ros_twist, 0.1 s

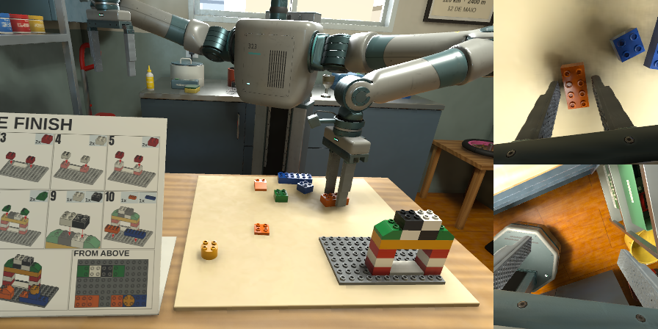R 484 -359 271, 0 0 -100, 0 -100 0, 128. L 471 354 30, 0 0 -100, -76 -65 0, 47. Base. Camera 1198 438 399, -83 -39 -39, -44 90 5

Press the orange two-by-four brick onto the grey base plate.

right_twist: {linear: {x: 0.000, y: 0.000, z: 0.000}, angular: {x: 0.00, y: 0.00, z: 0.00}}
right_gripper: {position: 0.128}
left_twist: {linear: {x: 0.000, y: 0.000, z: 0.000}, angular: {x: 0.00, y: 0.00, z: 0.00}}
left_gripper: {position: 0.047}
cmd_vel: {linear: {x: 0.000, y: 0.000}, angular: {z: 0.00}}
